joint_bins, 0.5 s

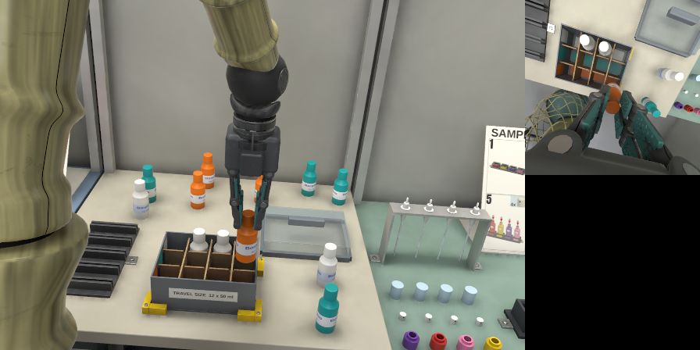R joints 165 11 -41 126 3 -35 -23, 446 -561 202, 1 0 -100, -37 -93 0, 20. Torso joints 592. Camera -192 -316 639, 81 -34 -47, -35 -93 7

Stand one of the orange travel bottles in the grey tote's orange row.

127 129 129 130 128 131 128 0 128
